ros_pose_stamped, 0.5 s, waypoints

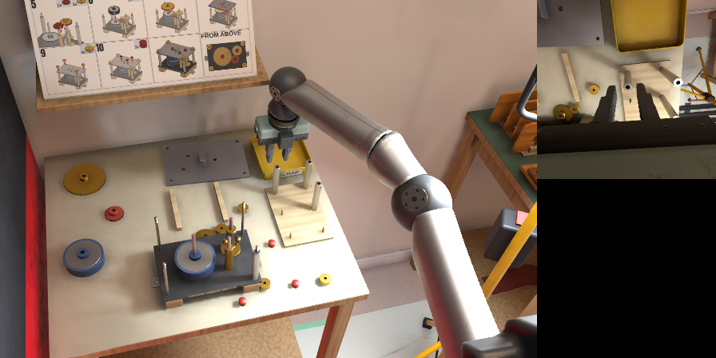R 754 140 138, 10 0 -99, 0 -100 0, 27. Base. Camera -133 447 1100, 63 -21 -74, -25 -97 6
pose: {position: {x: 0.7544, y: 0.1396, z: 0.1378}, orientation: {x: -0.999, y: 0.000, z: -0.051, w: 0.001}}
gripper: {position: 0.0273}
base: {forward: 0.0000, left: 0.0000, turn_left: 0.000}

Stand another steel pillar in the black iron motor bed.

pose: {position: {x: 0.7536, y: 0.1381, z: 0.0997}, orientation: {x: -0.999, y: 0.000, z: -0.051, w: 0.001}}
